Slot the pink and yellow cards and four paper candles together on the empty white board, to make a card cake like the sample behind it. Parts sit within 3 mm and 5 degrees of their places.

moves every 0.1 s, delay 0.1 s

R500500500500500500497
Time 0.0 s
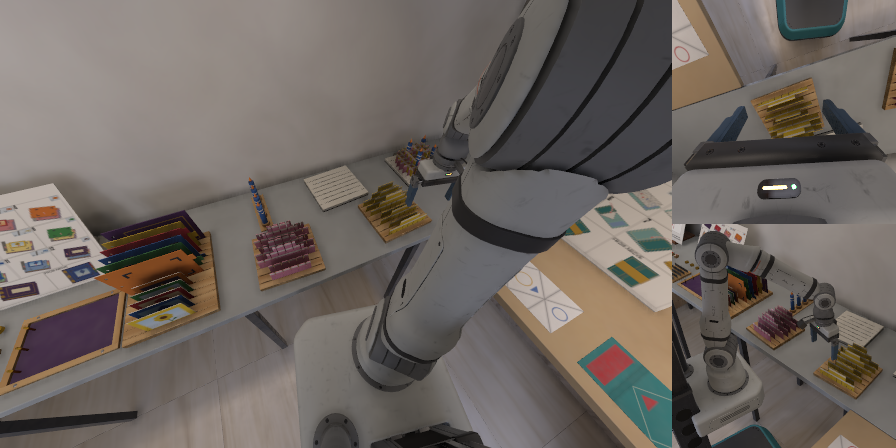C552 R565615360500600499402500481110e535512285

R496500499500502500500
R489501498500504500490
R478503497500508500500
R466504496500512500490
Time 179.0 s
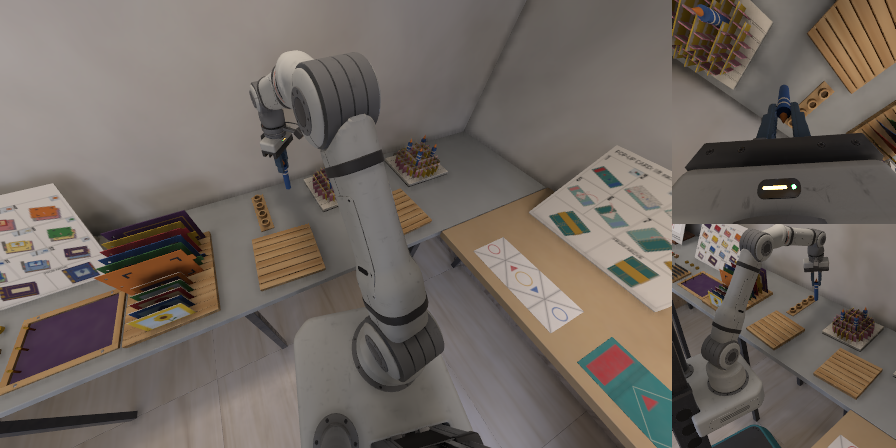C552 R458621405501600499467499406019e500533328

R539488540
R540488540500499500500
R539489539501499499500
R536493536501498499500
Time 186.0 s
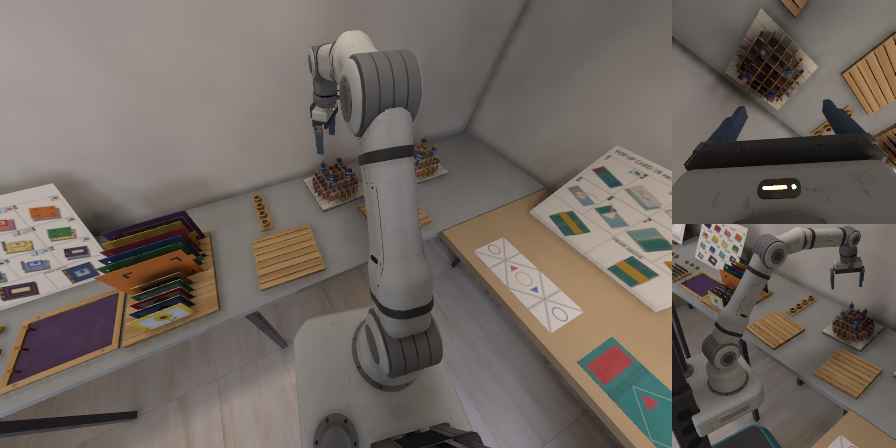C552 R492609422500600499470499405110e515533334

done
